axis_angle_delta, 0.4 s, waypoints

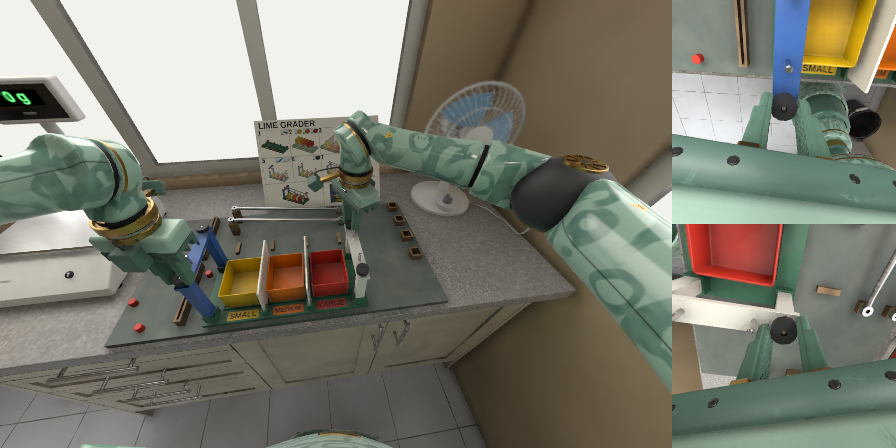R 524 -16 155, 1 1 -100, 84 55 1, 26. L 335 292 190, -1 0 -100, 2 -100 0, 24. Base. Camera 127 4 533, 72 3 -69, 4 -100 0

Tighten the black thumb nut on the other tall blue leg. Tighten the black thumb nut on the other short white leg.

right position: 0.1 0.0 0.0; rotation: 0.01 0.00 -1.00 51.9; gripper: 0.0
left position: 0.1 0.0 0.0; rotation: -0.01 -0.01 -1.00 51.4; gripper: 0.0
